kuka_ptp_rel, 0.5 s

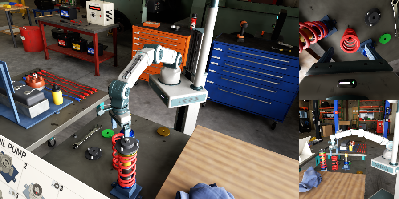R joints -41 62 7 42 -5 76 32, 567 486 220, -1 1 -100, 24 -97 -1, 100. Torso joints 516. Base. Camera 773 1217 868, -36 -77 -52, -92 38 7

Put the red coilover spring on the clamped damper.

PTP_REL {A1 0.24, A2 0.65, A3 -0.12, A4 3.51, A5 -0.04, A6 -4.15, A7 0.03}
